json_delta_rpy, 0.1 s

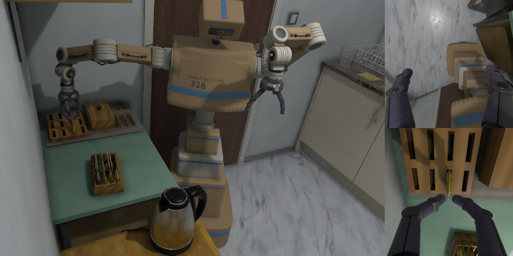R 194 -658 117, 0 1 -100, -44 90 1, 11, tips 0 -14 146, 0 13 147. L 351 208 339, 0 0 -100, 0 -100 0, 126, tips 0 75 146, 0 -74 147. Base. Camera 1469 -153 937, -84 5 -54, 0 99 10

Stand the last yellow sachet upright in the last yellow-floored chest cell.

{"right": {"position": {"x": -1.1, "y": -0.4, "z": 0.3}}, "left": {"position": {"x": 0.4, "y": 0.3, "z": -0.2}}}
